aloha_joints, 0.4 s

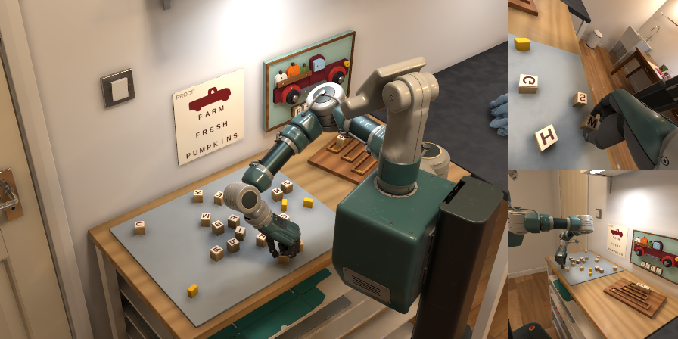R joints 87 26 -114 106 106 -94 -137, 355 -84 36, 0 0 -100, -81 -58 0, 13, tips 15 27 124, 15 67 125, 6 43 74, -10 40 66, -21 39 59. Torso joints 684. Base. Camera -325 937 1220, 48 -64 -60, -80 -61 0
[1.523, 0.451, -1.988, 1.854, 1.855, -1.633, -2.394, 0.14, 0.015, 0.027, 0.124, 0.015, 0.067, 0.125, 0.006, 0.043, 0.074, -0.010, 0.040, 0.066, -0.021, 0.039, 0.059, 0.684, 0.000, 0.000, 0.000]

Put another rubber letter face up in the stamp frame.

[1.531, 0.456, -1.982, 1.865, 1.863, -1.639, -2.388, 0.00, 0.016, 0.042, 0.121, 0.017, 0.052, 0.122, 0.006, 0.043, 0.072, -0.010, 0.040, 0.064, -0.021, 0.039, 0.057, 0.684, 0.000, 0.000, 0.000]
